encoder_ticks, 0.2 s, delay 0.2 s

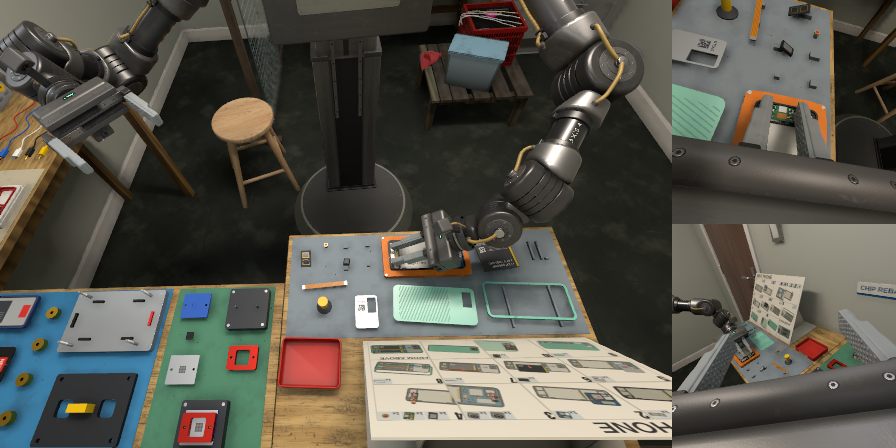R joints 7 52 29 119 -59 18 -112, 498 -366 345, 65 76 -7, 76 -65 2, 110. L joints 64 28 -86 72 -42 26 -141, 568 66 32, -5 -82 -58, -100 6 1, 25. Torso joints 753. Camera 874 -42 675, -52 -3 -85, 5 100 -6
2126,2634,2372,3399,1372,2250,774,110,2773,2372,1072,2863,1574,2343,443,25,753

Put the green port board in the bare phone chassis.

2127,2634,2372,3398,1372,2251,773,110,2774,2368,1068,2858,1572,2341,442,22,753
